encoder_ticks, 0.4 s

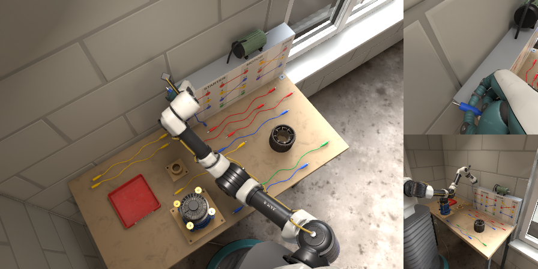R joints 61 10 70 -19 -96 95, 668 -397 356, 64 15 -75, -5 -97 -24, 1, tips 18 34 106, 19 55 108, 7 45 63, -10 43 56, -22 42 51. Torso joints 422. Base. Camera 199 32 1418, 25 -30 -92, -84 -54 -5
2742,2166,2849,1835,961,3134,1,18,34,106,19,55,108,7,45,63,-10,43,56,-22,42,51,422,0,0,2048

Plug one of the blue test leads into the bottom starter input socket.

2711,2170,2907,1847,953,3137,0,18,40,104,19,50,105,7,45,63,-11,43,56,-21,41,52,422,0,0,2048
